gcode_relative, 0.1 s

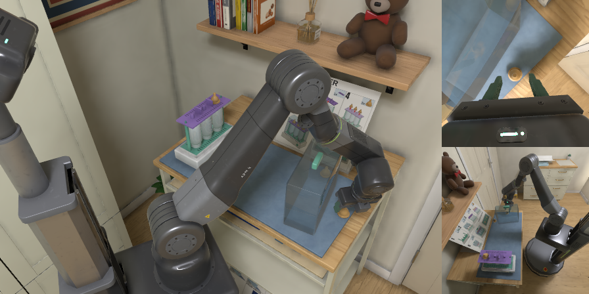R 584 -12 815, 8 34 -94, 97 -24 0, 58. Base. Camera -7 -545 1698, 26 71 -65, 92 -38 -6

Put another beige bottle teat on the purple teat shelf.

G91 G1 X0.8 Y2.4 Z-4.7 A-0.1 B-0.3 C-0.1 S58.2
